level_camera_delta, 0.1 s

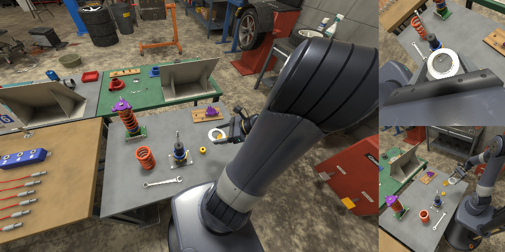R 129 525 366, -71 67 20, 27 0 96, 78. Base. Head -16 52. Camera 802, 0 78 62, 100 0 0

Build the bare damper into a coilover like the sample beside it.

R459465499500500501490 B500500500
